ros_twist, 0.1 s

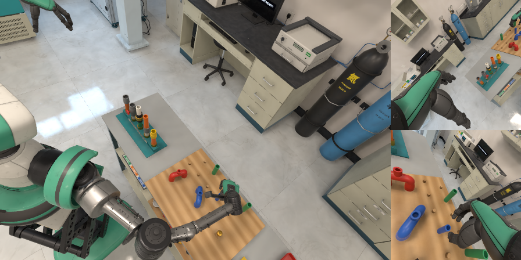R 238 -716 120, 0 0 -100, 100 6 0, 33, tips 15 23 124, 24 71 125, 7 70 125, -10 40 66, -21 39 60. L 480 132 565, 0 0 -100, -62 78 0, 96, tips 15 12 123, 21 -106 124, 4 -106 125, -13 -107 122, -28 -104 102. Base. Camera -155 -541 1111, 57 4 -82, 27 -95 15

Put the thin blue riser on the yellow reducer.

right_twist: {linear: {x: -0.006, y: 0.003, z: -0.014}, angular: {x: 0.00, y: 0.00, z: 0.00}}
right_gripper: {position: 0.033}
right_thumb: {thumb_x: 0.000, thumb_y: 0.000, thumb_z: 0.000}
right_index: {index_x: 0.000, index_y: 0.000, index_z: 0.000}
right_middle: {middle_x: 0.000, middle_y: 0.000, middle_z: 0.000}
right_ring: {ring_x: 0.000, ring_y: 0.000, ring_z: 0.000}
right_little: {little_x: 0.000, little_y: 0.000, little_z: 0.000}
left_twist: {linear: {x: 0.000, y: 0.000, z: 0.000}, angular: {x: 0.00, y: 0.00, z: 0.00}}
left_gripper: {position: 0.096}
left_thumb: {thumb_x: 0.000, thumb_y: 0.000, thumb_z: 0.000}
left_index: {index_x: 0.000, index_y: 0.000, index_z: 0.000}
left_middle: {middle_x: 0.000, middle_y: 0.000, middle_z: 0.000}
left_ring: {ring_x: 0.000, ring_y: 0.000, ring_z: 0.000}
left_little: {little_x: 0.000, little_y: 0.000, little_z: 0.000}
cmd_vel: {linear: {x: 0.000, y: 0.000}, angular: {z: 0.00}}
